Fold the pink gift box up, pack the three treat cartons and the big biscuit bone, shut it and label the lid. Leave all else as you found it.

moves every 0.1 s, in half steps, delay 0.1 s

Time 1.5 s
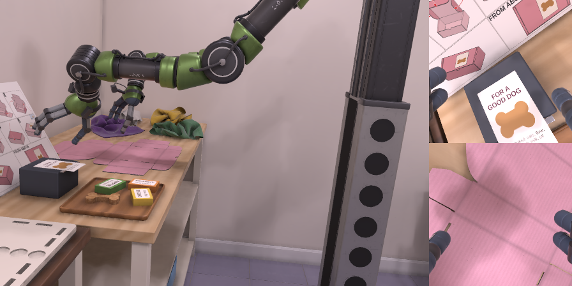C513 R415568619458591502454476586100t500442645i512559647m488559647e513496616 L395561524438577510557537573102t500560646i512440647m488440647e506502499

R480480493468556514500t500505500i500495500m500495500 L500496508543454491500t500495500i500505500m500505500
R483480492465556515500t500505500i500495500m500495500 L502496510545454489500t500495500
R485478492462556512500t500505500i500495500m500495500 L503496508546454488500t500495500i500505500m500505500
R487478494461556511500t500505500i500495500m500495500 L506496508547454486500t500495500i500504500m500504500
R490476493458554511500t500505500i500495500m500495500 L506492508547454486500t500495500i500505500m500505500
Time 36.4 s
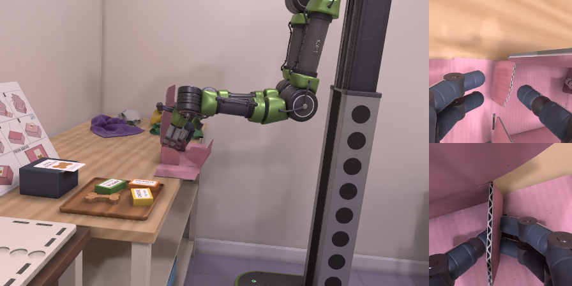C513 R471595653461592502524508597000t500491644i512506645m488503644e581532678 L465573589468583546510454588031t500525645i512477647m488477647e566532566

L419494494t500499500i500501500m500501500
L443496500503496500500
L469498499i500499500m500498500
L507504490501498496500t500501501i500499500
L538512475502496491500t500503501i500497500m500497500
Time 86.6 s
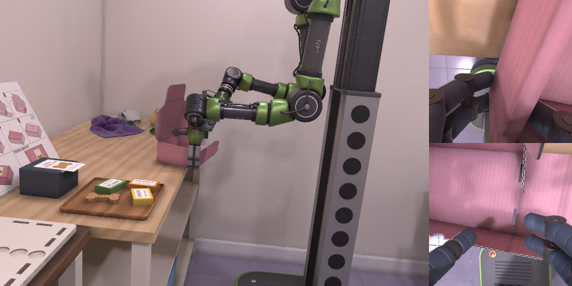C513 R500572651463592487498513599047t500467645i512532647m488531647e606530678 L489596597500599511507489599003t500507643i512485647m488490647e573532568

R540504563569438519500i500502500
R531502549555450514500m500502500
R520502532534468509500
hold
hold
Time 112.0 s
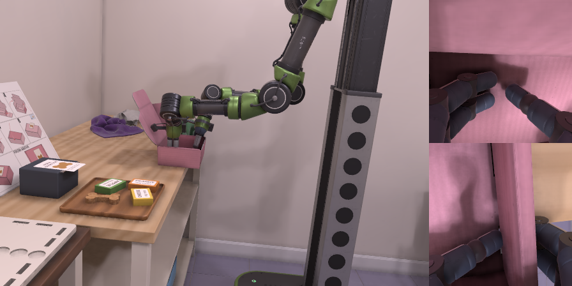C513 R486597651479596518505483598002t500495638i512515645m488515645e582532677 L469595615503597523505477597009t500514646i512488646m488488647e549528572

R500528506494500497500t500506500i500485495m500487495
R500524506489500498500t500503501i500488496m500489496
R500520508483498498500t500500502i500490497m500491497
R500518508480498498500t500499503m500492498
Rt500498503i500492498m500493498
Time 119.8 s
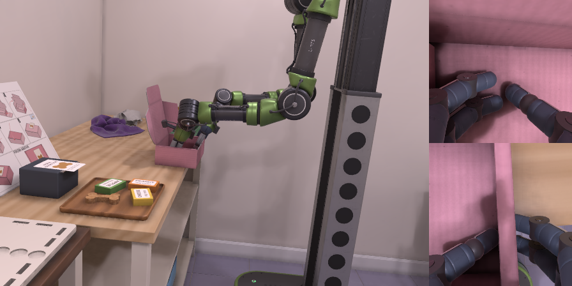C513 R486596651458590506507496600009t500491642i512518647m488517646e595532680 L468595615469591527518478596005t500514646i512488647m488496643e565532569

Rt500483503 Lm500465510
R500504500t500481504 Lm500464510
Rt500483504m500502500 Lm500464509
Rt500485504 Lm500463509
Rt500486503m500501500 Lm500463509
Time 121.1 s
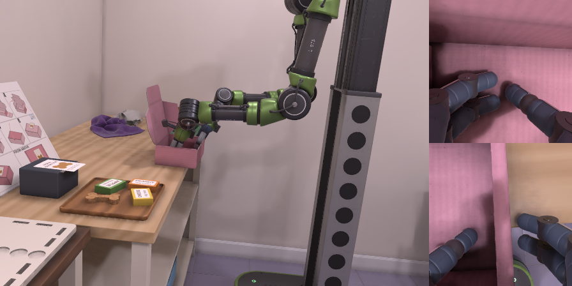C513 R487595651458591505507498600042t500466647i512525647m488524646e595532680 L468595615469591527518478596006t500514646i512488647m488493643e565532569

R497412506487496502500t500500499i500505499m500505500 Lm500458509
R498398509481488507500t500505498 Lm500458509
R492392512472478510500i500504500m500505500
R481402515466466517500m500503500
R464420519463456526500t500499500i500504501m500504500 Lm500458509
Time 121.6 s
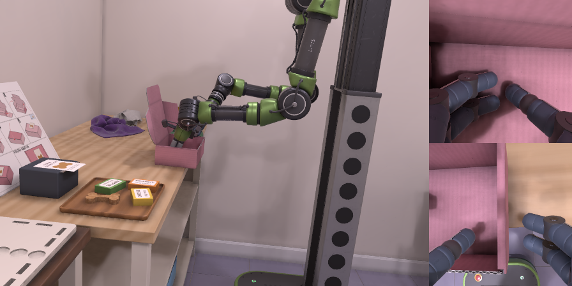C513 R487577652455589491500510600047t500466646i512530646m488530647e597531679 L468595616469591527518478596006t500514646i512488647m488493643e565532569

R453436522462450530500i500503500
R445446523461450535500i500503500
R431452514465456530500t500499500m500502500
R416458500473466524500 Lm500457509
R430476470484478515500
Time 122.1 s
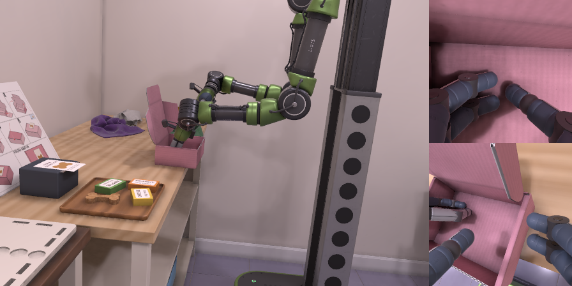C513 R477564655447572455465530589051t500465646i512534647m488534647e586532677 L468595616469591527518478596006t500514646i512488647m488492643e565532569

R457496440
R476516413
R478528405
R461528414
R445524432 Lm500457508
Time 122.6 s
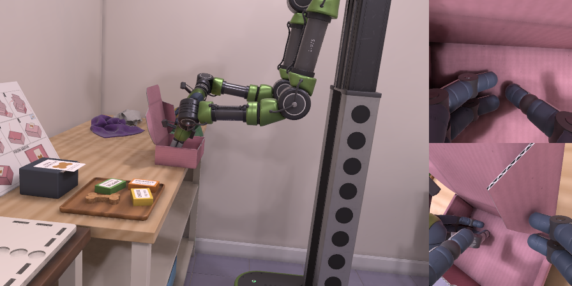C513 R469564642447567448458533585053t500465646i512536647m488534646e576532678 L468595616469591527518478596006t500514646i512488647m488492643e565532569

R448514456
Ri500498500
R504504487
R541504491
R579504490
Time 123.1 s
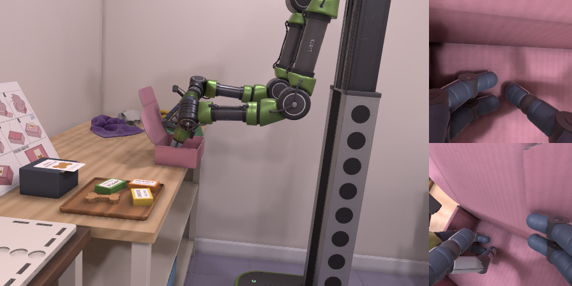C513 R463566635447567448458533585052t500465646i512533646m488534646e570532678 L468595616469591527518478596006t500514646i512488647m488492643e565532569

R604504489t500502500i500498500m500498500
R599504500t500504499
R579506514t500508498i500494499m500494499 Li500499500
R547510526499502499500t500515496i500488498m500488498 L510508498499498501500
R524512530501504496500t500504500i500496500m500495500 L518484498500498503500t500501500i500498500m500456508
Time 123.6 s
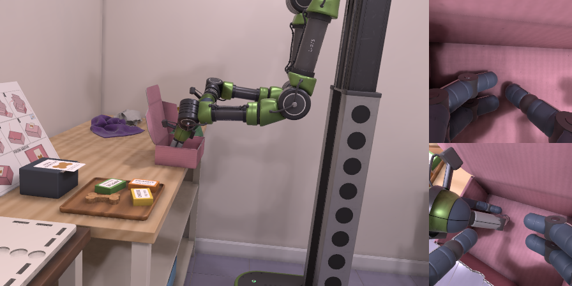C513 R480567635447567448458533585042t500470644i512529646m488531646e587532678 L468595616469591527518478596007t500514646i512488647m488492643e565532569

R507516519507510490500t500499502i500500501m500500501 L528454496502500507500
R497520506511518485500t500502501i500498500m500498500 L535428491505502510500t500503500i500497500m500460505
R494524489516524479500t500499501i500501500m500500501 L540402488509506514500
R492528479519528476500t500506498i500494499m500494499 L545380486514508515500t500503500i500496500m500497499
R487532475520530475500t500500501i500500501m500500501 L536390478514512515500t500495497i500503498m500492497
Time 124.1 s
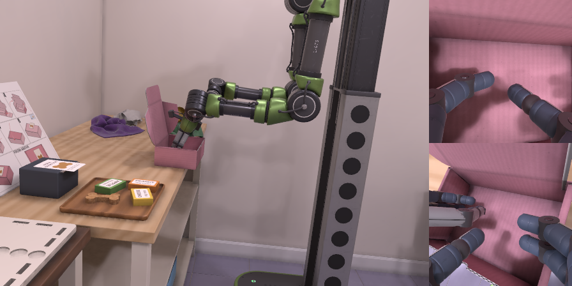C513 R481571638448574457469531590033t500475645i512525646m488526646e591532678 L473584615464589529520477595032t500516646i512485647m488449651e573533568

R483536477520530475500t500503501i500496501m500496500 L520414469512512514500t500505500i500495500m500489496
R475546483516528477500t500502502i500497501m500496501 L498444460509512511500t500506500m500498496
R468558490513524479500t500504500i500495500m500495500 L485468454509512511500t500510501i500491501m500505498
R464568495509518481500t500505500i500495500m500495500 L478478450508512510500m500509499
R464572498506516481500t500506500i500495500m500494500 L476484449508512510500t500506500i500494500m500511500
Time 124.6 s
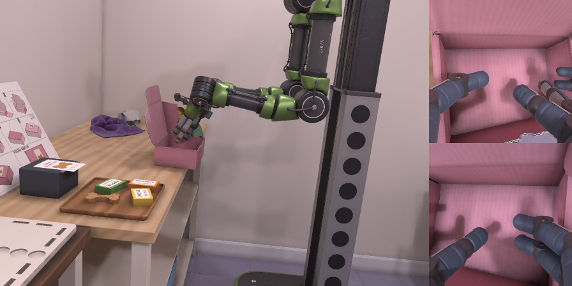C513 R476580635456586475491524597023t500480646i512520647m488520647e586532678 L474569608459583539530472591042t500523645i512479647m488448647e578532567

R470572500505512483500t500505500i500495500m500495500 L476486446508512510500i500496500m500512500
R475570504504508487500t500503499i500497499m500497499 L475486448508512510500t500505500i500494500m500512500
R481568507502504489500t500510496i500491497m500492497 L475486448508512510500t500504500m500512500
R484564509t500517492i500487495m500487495 L475486448508512510500t500505500i500494500m500509500
R490548508500502494500t500517492i500486495m500487495 L475486448508512510500t500504500
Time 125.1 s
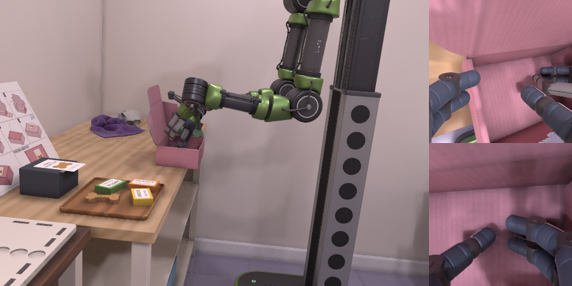C513 R471595635463591480500521598005t500489644i512512645m488512645e576532677 L469566598458578547539469587045t500529645i512471647m488464647e572532567

Rt500510495i500491497m500494499 L475486448508512510500t500504500i500497500m500502500
Rt500503500i500498500m500502504 L475488448508510510500t500504500i500496500m500499500
Rt500497503i500504502m500508506 L472488448508510510500
Rt500490505i500508504m500512508 L478492462505508507500
Rt500489505i500509504m500515509 L486494477m500499500
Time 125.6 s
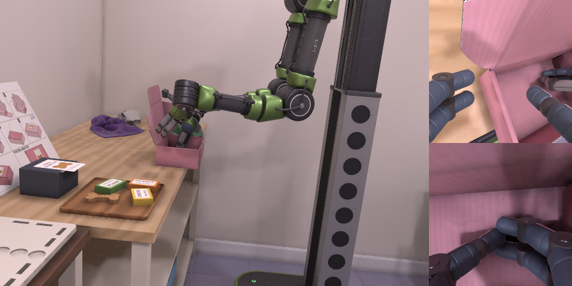C513 R469597636465592481501521598000t500496641i512506644m488501639e573532676 L464564588457572554547467582051t500535645i512466647m488467647e564531565

Rt500488505i500509503m500517510
Rt500488505i500508503m500519511
Rt500489505i500509503m500520511
Rt500490504i500509502m500522511
Ri500509502m500525512
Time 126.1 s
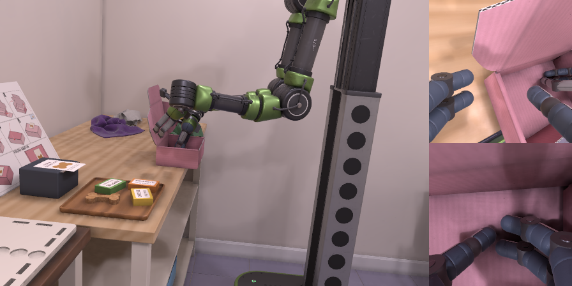C513 R470596636465591480501522598002t500486646i512509646m488502641e573532676 L463563586457571555549467581052t500535645i512466647m488466647e561531563

Rt500495502i500509502m500527512
Ri500509502m500529512 L496502502
Rt500499500i500510502m500531512 L495504503
Rt500501500m500533512
Rt500503499m500534512
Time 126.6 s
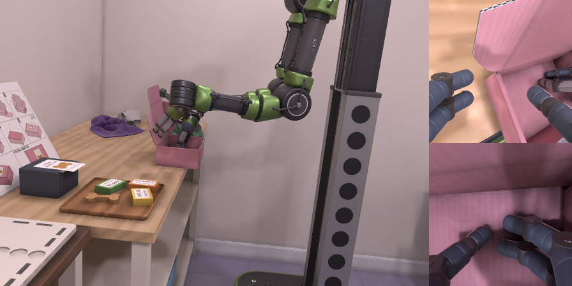C513 R470596636465592480501522598008t500481648i512511646m488503641e572532676 L463563586457571555549467581052t500535645i512466647m488466647e561531563

Rt500505498m500535512
Ri500509502m500536512
Rm500537512
hold
Rm500539511 L490500499
Rm500540511 L464500498503504503500
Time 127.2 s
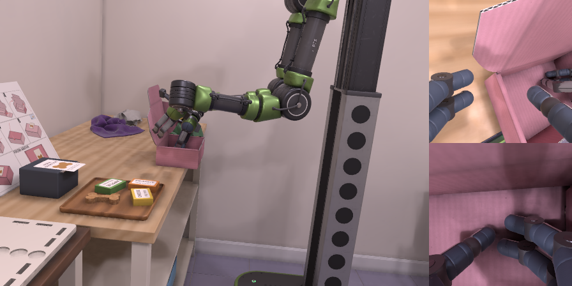C513 R470596635465592480501522598004t500486646i512513647m488503642e572532676 L462563586457571555549467581052t500535645i512466647m488466647e561531563

Rm500541511 L441500500506506508500
L420500514509508511500
Ri500506501m500542510 L427500531508508510500
Rm500543510 L468496544505506507500
Rm500544510 L518492549
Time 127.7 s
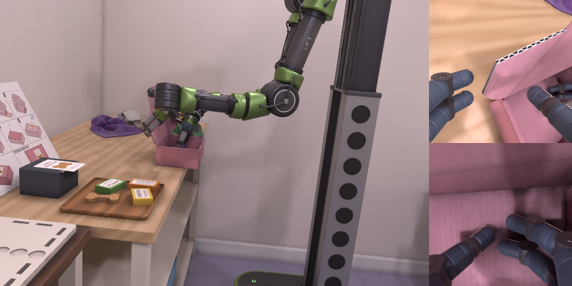C513 R470596635465592480501522598006t500486646i512514647m488504642e572532676 L451563588456566560554466577052t500535645i512466647m488466647e551529561

Ri500505501m500544510 L563488546
Ri500504501m500545510 L585488546
Rm500546510 L587498559
L571510577
Ri500503501m500547509 L540524593m500506499
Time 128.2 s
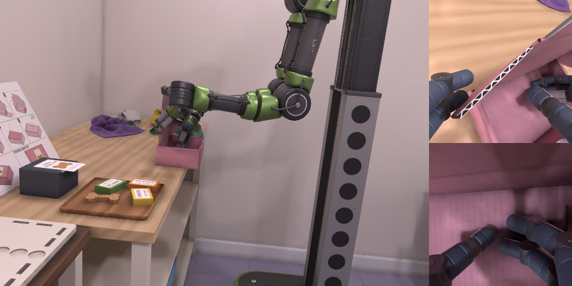C513 R470596635465592480501522598006t500486646i512514647m488505642e572532676 L463562597455566561555467577055t500535645i512466647m488460647e561531565

Ri500502501m500547509 L508530599m500509499
Ri500501501m500547509 L474528592m500509499
Ri500498500m500545508 L456524576i500511500
R506532505i500496499 L459512552i500517499m500503500
Ri500496499 L482506526i500515499m500499501
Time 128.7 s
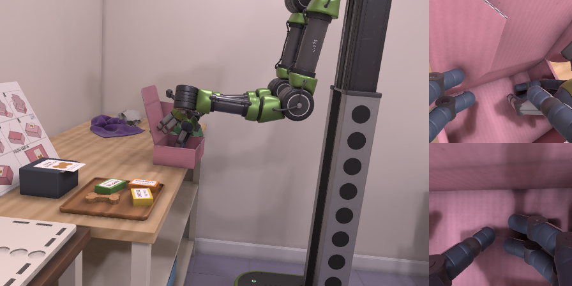C513 R469595635464591480501522598009t500486646i512515648m488509643e572532676 L463566613455566560555467577054t500535645i512460647m488468646e565532567

L519502509i500510499m500497501
Rm500544509 L558502501
Rm500543509 L593502498499502501500i500502500
L603494496489504506500i500499500
L573474493468512520500i500496501
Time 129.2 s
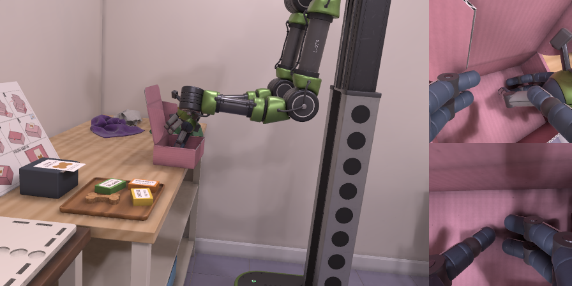C513 R469596636464591480502522598007t500486646i512512647m488508642e572532676 L471566615455566561555467576049t500535645i512472646m488466647e569532568

Rm500542509 L531454490447522535500i500494501
L489438488430528545500
L468430485420532550500
Rm500541510 L458426484418532553500
L455426484416532554500i500499500
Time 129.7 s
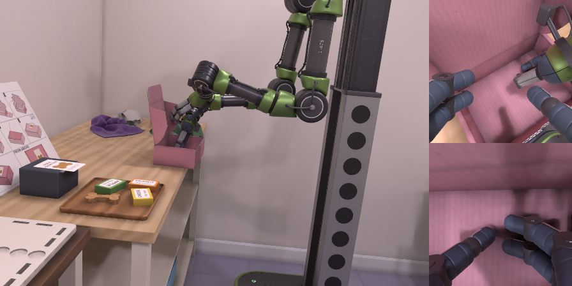C513 R469596636464591480502522598007t500486646i512512647m488508642e572532676 L475557612445573541570513570052t500535645i512467647m488466647e577532567

L455424484415532555500
Rm500541510 L455426484415532555500
Rm500540510 L455426484415530555500
L458430484418528553500
L462438485426526546500
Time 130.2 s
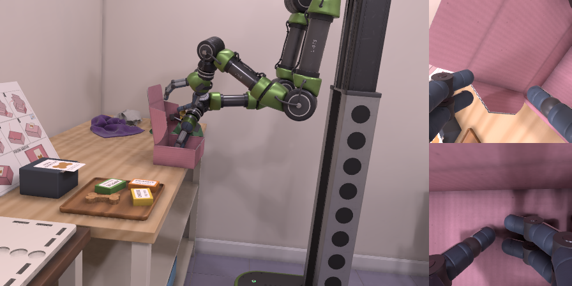C513 R469596636464591480502522598007t500486646i512512647m488508642e572532676 L466542608424563515565570530052t500535645i512466647m488466647e570532569

L471450487440520537500
L483468492463514523500
Rm500540510 L490484496481506512500
hold
hold
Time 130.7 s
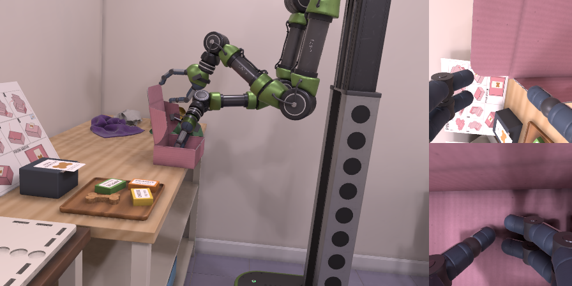C513 R469596636464591480502522598006t500486646i512512647m488508642e572532676 L461534606414550507550587498052t500535645i512466647m488466647e569532571

hold
hold
Rm500539510 L474500508500504500500
L448496515500508500500
L419496521500510500500
L406500523499510499500
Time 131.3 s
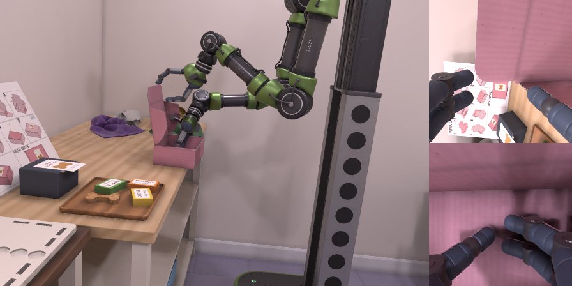C513 R469596636464591480502522598006t500486646i512512647m488508642e572532676 L457533607413549508549587496052t500535645i512466647m488466647e566532572

L413514519498508493500
L431532514498506487500
L466548507496502483500
Rm500539510 L497558500
L518550498501500511500
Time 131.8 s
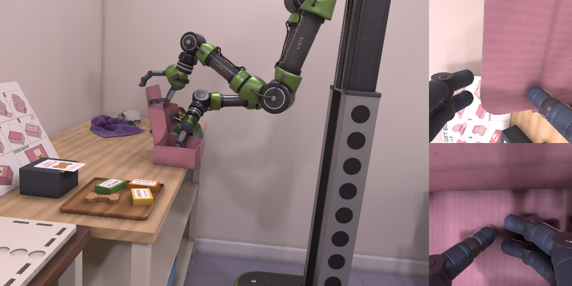C513 R469596636465591480502522598006t500486646i512512647m488507642e572532676 L443538610417555511555584493052t500535645i512466647m488466647e553529577

L528536496505500539500
L531524496509500565500
L532518494510500579500
L532524494512500586500
Rm500538510 L532528494512500589500i500505499m500503499
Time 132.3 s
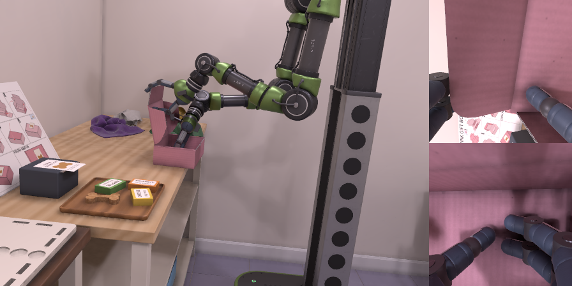C513 R469596636464591480501522598006t500486646i512512647m488507642e572532676 L448543610404527512526596497054t500534645i512462647m488463647e570532570

L532536494512500586500t500503501m500504499
L534544495510502576500i500506499m500504499
L538556499507504546500t500504501
L538566502502506513500t500505501i500505500m500503500
L523572502497504479500i500505500m500504500
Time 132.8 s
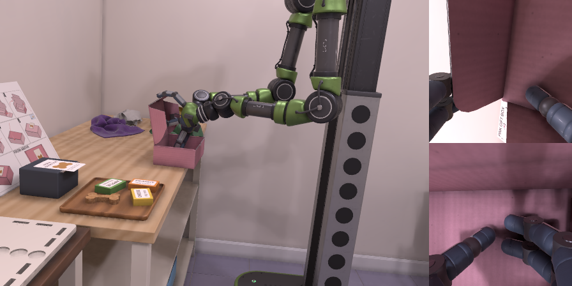C513 R469596636464591480501522598006t500486646i512512647m488507642e572532676 L455549608403479512479598503054t500535646i512464646m488464646e587532562

L501570501494502459500t500501500
L478562504493500448500t500499499i500507499
L466548507494500446500m500506499
L486520506495500458500t500499500i500508499m500507499
L521496500498500472500
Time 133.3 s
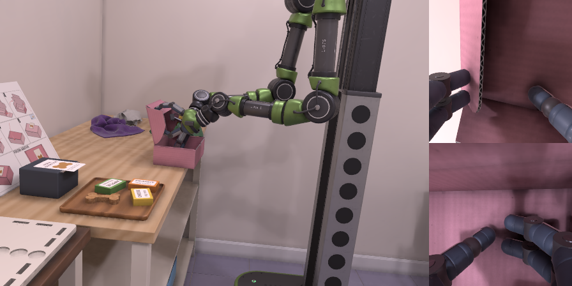C513 R469596636464591480501522598006t500486646i512512647m488507642e572532676 L454561609401504513504600500056t500536645i512464647m488463647e585532563

L563480492503498481500m500507499
L594478485510492482500i500506499
L615484480519486476500i500505500
R507528501 L619494472525478472500m500503500
R505512497505502510500 L596506441533472463500i500502500m500502500
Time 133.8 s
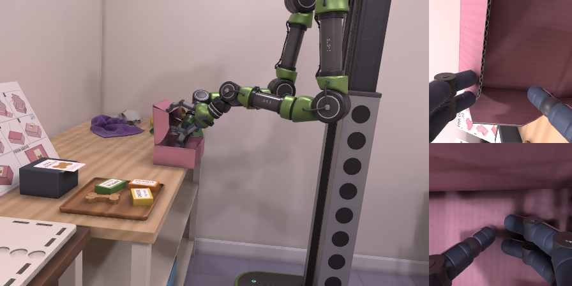C513 R469596636464591480501522598006t500486646i512512647m488507642e572532676 L468558606402519509520598506050t500536646i512469646m488469646e592531558

R504494490507506522500i500501500m500539510 L563516403541466454500i500499500m500498501
R497484476510508533500 L528520367547460448500i500496500m500496501
R485480463512510540500t500499500 L506524350551458443500t500501500i500494501m500495501
R473490449514510542500 L484532359551458446500i500495500m500496500
R466500440513508539500m500521502 L464542379548460449500t500502500i500496500m500496500
